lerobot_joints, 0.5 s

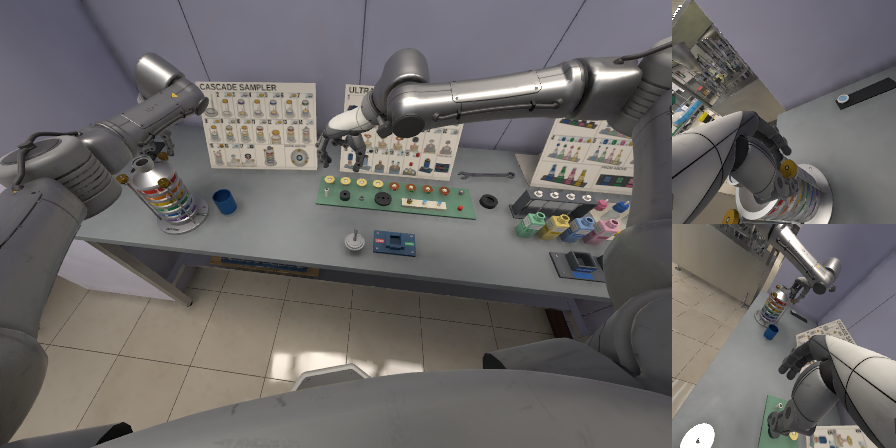R joints 79 63 -80 122 76 -44 22, 601 -101 1072, 0 0 -100, 51 86 0, 57, tips 13 14 134, 25 88 136, 7 88 135, -11 44 71. L joints 72 33 -65 44 47 -101 117, 804 399 1010, 0 0 -100, 10 -100 0, 34, tips 15 -26 134, 25 -76 135, 7 -76 135, -11 -43 71. Torso joints 794. Base. Camera 130 -12 1483, 58 -9 -81, -16 -99 0
{"right_j1.pos": 79.1, "right_j2.pos": 63.4, "right_j3.pos": -80.2, "right_j4.pos": 121.9, "right_j5.pos": 75.7, "right_j6.pos": -43.5, "right_j7.pos": 21.6, "right_grip.pos": 55, "right_thumb_x.pos": 12.6, "right_thumb_y.pos": 14.1, "right_thumb_z.pos": 133.9, "right_index_x.pos": 25.4, "right_index_y.pos": 87.7, "right_index_z.pos": 135.5, "right_middle_x.pos": 7.0, "right_middle_y.pos": 87.6, "right_middle_z.pos": 135.4, "right_ring_x.pos": -10.6, "right_ring_y.pos": 43.6, "right_ring_z.pos": 71.1, "left_j1.pos": 72.4, "left_j2.pos": 33.4, "left_j3.pos": -65.5, "left_j4.pos": 43.7, "left_j5.pos": 47.3, "left_j6.pos": -101.2, "left_j7.pos": 117.2, "left_grip.pos": 33, "left_thumb_x.pos": 14.5, "left_thumb_y.pos": -26.1, "left_thumb_z.pos": 134.5, "left_index_x.pos": 25.2, "left_index_y.pos": -76.1, "left_index_z.pos": 135.3, "left_middle_x.pos": 7.2, "left_middle_y.pos": -76.1, "left_middle_z.pos": 135.1, "left_ring_x.pos": -10.8, "left_ring_y.pos": -43.1, "left_ring_z.pos": 71.4, "t1.pos": 794.2, "forward.pos": 0.0, "left.pos": 0.0, "turn_left.pos": 0.0}

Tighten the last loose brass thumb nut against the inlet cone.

{"right_j1.pos": 79.1, "right_j2.pos": 63.4, "right_j3.pos": -80.2, "right_j4.pos": 121.9, "right_j5.pos": 75.7, "right_j6.pos": -43.5, "right_j7.pos": 21.6, "right_grip.pos": 55, "right_thumb_x.pos": 12.5, "right_thumb_y.pos": 14.3, "right_thumb_z.pos": 133.8, "right_index_x.pos": 25.4, "right_index_y.pos": 87.6, "right_index_z.pos": 135.6, "right_middle_x.pos": 7.0, "right_middle_y.pos": 86.8, "right_middle_z.pos": 135.4, "right_ring_x.pos": -10.6, "right_ring_y.pos": 43.5, "right_ring_z.pos": 71.2, "left_j1.pos": 71.8, "left_j2.pos": 33.7, "left_j3.pos": -65.1, "left_j4.pos": 44.4, "left_j5.pos": 47.3, "left_j6.pos": -100.8, "left_j7.pos": 116.7, "left_grip.pos": 4, "left_thumb_x.pos": 16.8, "left_thumb_y.pos": -46.4, "left_thumb_z.pos": 129.5, "left_index_x.pos": 24.9, "left_index_y.pos": -64.9, "left_index_z.pos": 133.6, "left_middle_x.pos": 6.2, "left_middle_y.pos": -64.7, "left_middle_z.pos": 132.9, "left_ring_x.pos": -10.8, "left_ring_y.pos": -43.1, "left_ring_z.pos": 69.4, "t1.pos": 794.2, "forward.pos": -0.1, "left.pos": 0.0, "turn_left.pos": 0.0}
